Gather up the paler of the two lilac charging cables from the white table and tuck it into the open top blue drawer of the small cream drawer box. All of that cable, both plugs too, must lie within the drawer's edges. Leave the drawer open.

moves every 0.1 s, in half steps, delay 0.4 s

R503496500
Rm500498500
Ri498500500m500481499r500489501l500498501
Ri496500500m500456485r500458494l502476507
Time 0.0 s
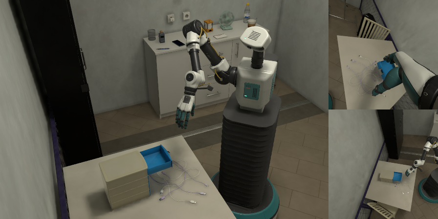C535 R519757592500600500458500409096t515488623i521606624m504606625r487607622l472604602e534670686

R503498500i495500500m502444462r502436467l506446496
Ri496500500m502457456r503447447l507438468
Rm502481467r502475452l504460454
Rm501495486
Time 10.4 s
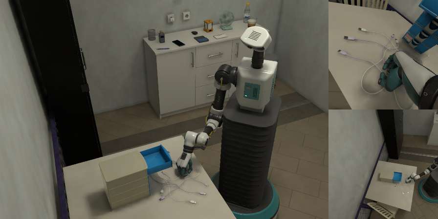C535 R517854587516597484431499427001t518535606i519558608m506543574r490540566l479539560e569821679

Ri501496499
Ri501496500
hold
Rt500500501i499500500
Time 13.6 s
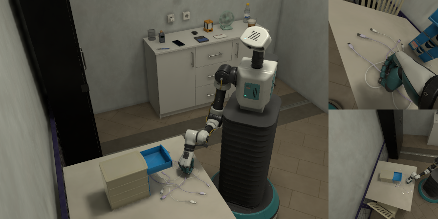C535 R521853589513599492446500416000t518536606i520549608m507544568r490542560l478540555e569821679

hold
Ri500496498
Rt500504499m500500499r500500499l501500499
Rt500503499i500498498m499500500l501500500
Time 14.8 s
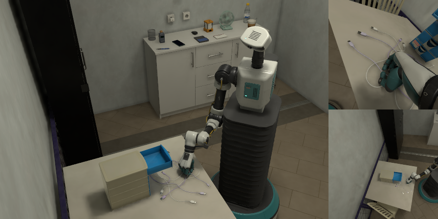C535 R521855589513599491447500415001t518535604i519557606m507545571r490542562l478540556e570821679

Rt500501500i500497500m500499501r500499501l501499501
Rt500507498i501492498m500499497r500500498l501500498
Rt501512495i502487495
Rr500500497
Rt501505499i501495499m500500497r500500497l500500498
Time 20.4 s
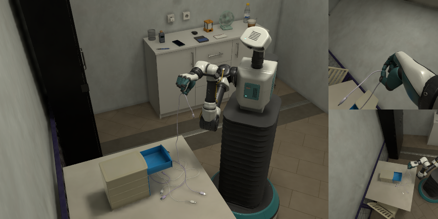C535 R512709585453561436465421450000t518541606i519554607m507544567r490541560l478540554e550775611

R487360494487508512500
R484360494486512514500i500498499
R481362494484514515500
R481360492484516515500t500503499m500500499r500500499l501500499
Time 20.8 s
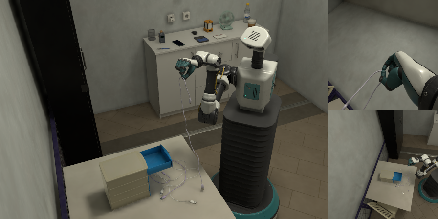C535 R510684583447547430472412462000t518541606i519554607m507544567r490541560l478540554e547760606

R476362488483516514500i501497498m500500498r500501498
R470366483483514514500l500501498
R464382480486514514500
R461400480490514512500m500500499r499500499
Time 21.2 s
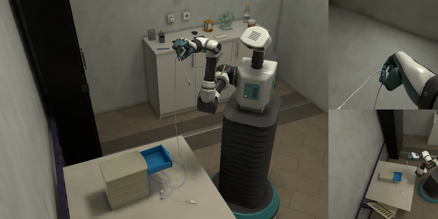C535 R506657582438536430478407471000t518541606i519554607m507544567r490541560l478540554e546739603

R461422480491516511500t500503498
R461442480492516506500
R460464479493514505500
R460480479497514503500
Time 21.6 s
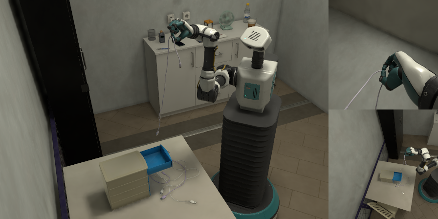C535 R499632579429524434484403482000t518541606i519554608m507544566r490542558l478541553e546722605

R459492481497514503500
R460496482499512502500i500497499
R460498479499512502500t500501499i500498499m500500501l501500501
R461496480500512500500m500500502r500500501l501499501
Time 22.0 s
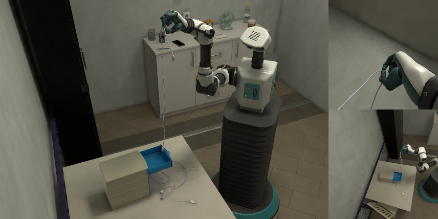C535 R490622575422519440486402487000t518541606i519554608m507544565r489542558l478541552e545714608

R461496480498510499500r500500502l501499502
R462496483497508500500t500502499
R460496482499508502500m500500501
R462498483500508500500
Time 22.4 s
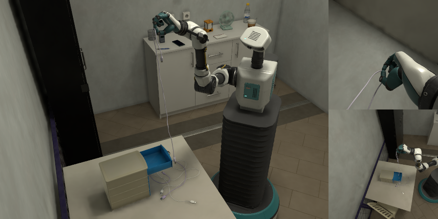C535 R481622571417518448485402489000t518541606i519554608m507544565r489542558l478541553e543712610

R478496489500506500500
R494496498
hold
hold
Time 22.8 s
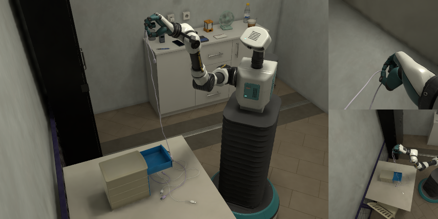C535 R472622567414519452484402490000t518541606i519554608m507544567r490542560l479540554e541709612

hold
hold
R505496504
hold
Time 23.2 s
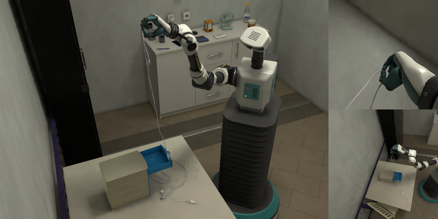C535 R470622567413519454484402490000t518541606i519554608m507544567r490542560l479540554e541708613

hold
hold
hold
hold
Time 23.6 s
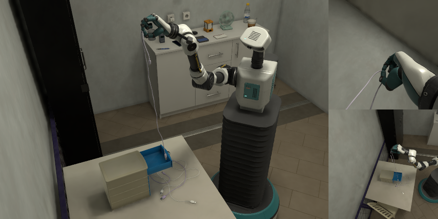C535 R470622567413519454484402490000t518541606i519554608m507544567r490542560l479540554e541708613

hold
hold
hold
hold
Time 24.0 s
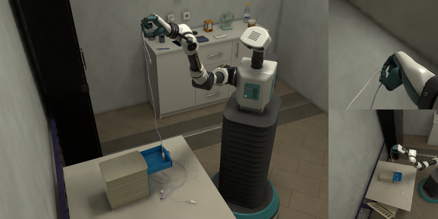C535 R470622567413519454484402490000t518541606i519554608m507544567r490542560l479540554e541708613

hold
hold
hold
hold
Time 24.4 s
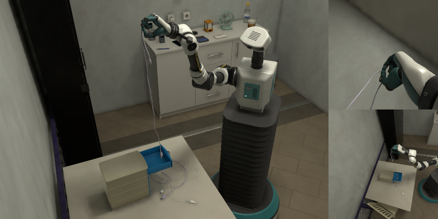C535 R470622567413519454484402490000t518541606i519554608m507544567r490542560l479540554e541708613

hold
hold
hold
hold
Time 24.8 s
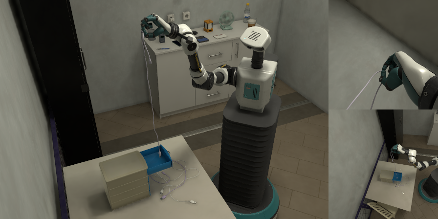C535 R470622567413519454484402490000t518541606i519554608m507544567r490542560l479540554e541708613

hold
hold
hold
hold
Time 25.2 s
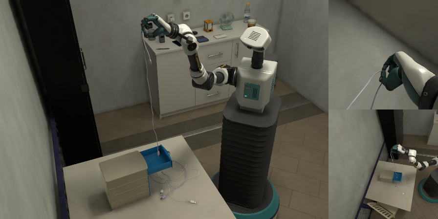C535 R470622567413519454484402490000t518541606i519554608m507544567r490542560l479540554e541708613

hold
hold
hold
hold
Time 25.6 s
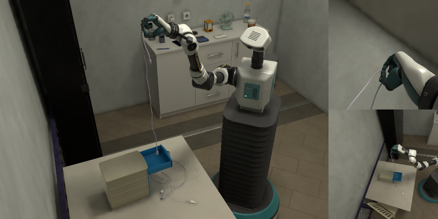C535 R470622567413519454484402490000t518541606i519554608m507544567r490542560l479540554e541708613

hold
hold
hold
hold
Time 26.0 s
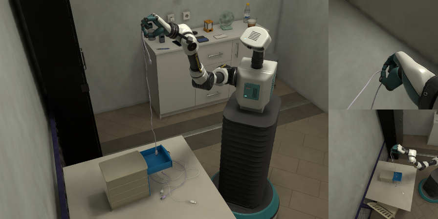C535 R470622567413519454484402490000t518541606i519554608m507544567r490542560l479540554e541708613

hold
hold
hold
hold
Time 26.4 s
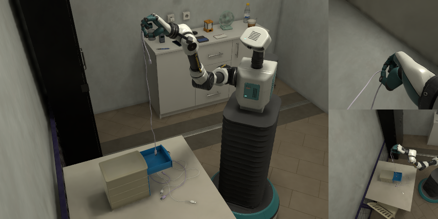C535 R470622567413519454484402490000t518541606i519554608m507544567r490542560l479540554e541708613

hold
hold
hold
hold
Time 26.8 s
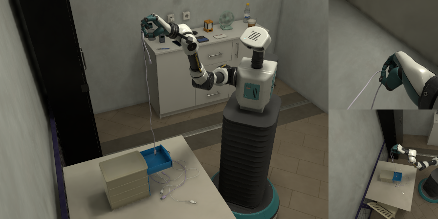C535 R470622567413519454484402490000t518541606i519554608m507544567r490542560l479540554e541708613

hold
hold
hold
hold
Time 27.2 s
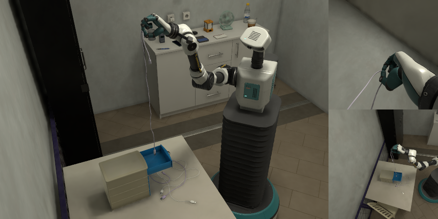C535 R470622567413519454484402490000t518541606i519554608m507544567r490542560l479540554e541708613

hold
R507516498500502497500
R511536493501504496500
R513552488504504493500
R513556485504504493500
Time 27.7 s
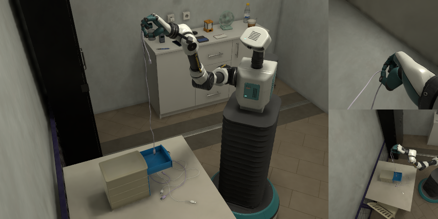C535 R470622567413519454484402490000t518541606i519554608m507544567r490542560l479540554e541708613

R514558486504504493500
R513558488504504493500
R512558492505504491500
R510560495503504490500
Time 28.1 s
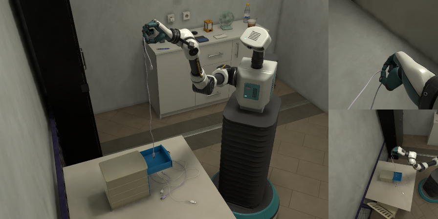C535 R471628566413521456481402490000t518541606i519554608m507544567r490542560l479540554e541713610

R506560502503506490500
R501560511505506491500
R495564527505504491500
R487566544505502491500
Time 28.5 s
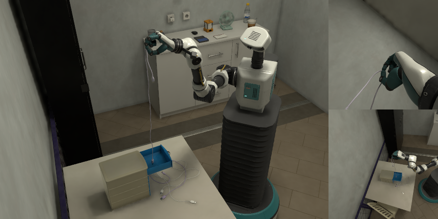C535 R473642563413528459475404488000t518541606i519554608m507544567r490542560l479540554e542723607

R477568564505500491500
R468564578505500491500
R466560584502500491500
R468554581504500493500
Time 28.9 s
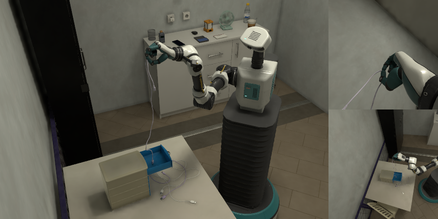C535 R472653565414534462469406486000t518541606i519554608m507544567r490542560l479540554e542734606

R477542564504500493500
R486530548
R495514525
hold
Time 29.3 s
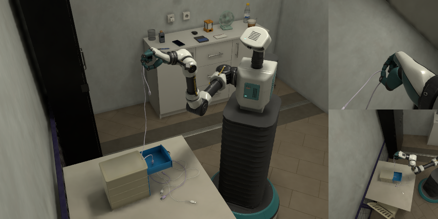C535 R466667579416539463464408484000t518541606i519554608m507544567r490542560l479540554e533746611

R504496501
hold
hold
hold
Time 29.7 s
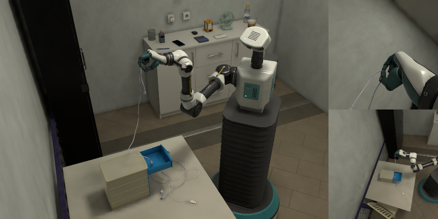C535 R462675589417543463461409483000t518541606i519554608m507544567r490542560l479540554e526753618

hold
hold
hold
hold
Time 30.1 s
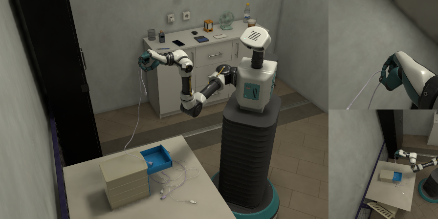C535 R462675589417543464461410483000t518541606i519554608m507544567r490542560l479540554e526753618

hold
hold
hold
hold
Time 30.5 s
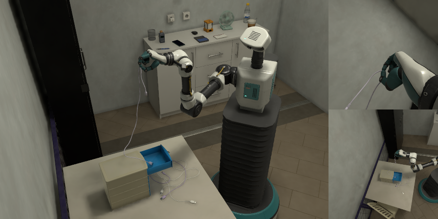C535 R462675589417543464461410483000t518541606i519554608m507544567r490542560l479540554e526753618

hold
hold
hold
hold
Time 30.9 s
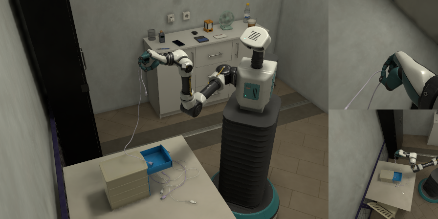C535 R462675589417543464461410483000t518541606i519554608m507544567r490542560l479540554e526753618

hold
hold
hold
hold
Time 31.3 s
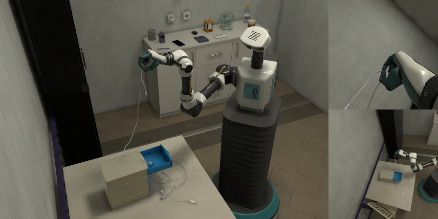C535 R462675589417543464461410483000t518541606i519554608m507544567r490542560l479540554e526753618

hold
hold
hold
hold
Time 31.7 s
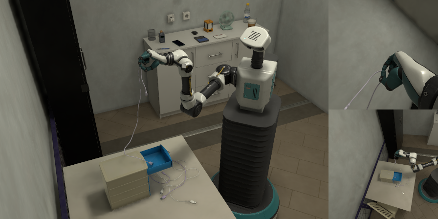C535 R462675589417543464461410483000t518541606i519554608m507544567r490542560l479540554e526753618

hold
R515478492499500502500
R525460482499500504500
R540438468496500507500
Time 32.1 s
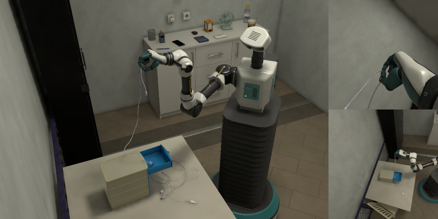C535 R462675589417543464461410483000t518541606i519554608m507544567r490542560l479540554e526753618

R546428461495500509500
R552422457497500510500
R549424460497500510500
R543432468495500509500
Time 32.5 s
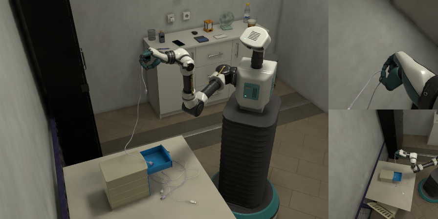C535 R464670586417541463462409483000t518541606i519554608m507544567r490542560l479540554e528750615

R535444477495500509500
R533452486496500507500
R532456490498500506500
R531456495498500506500
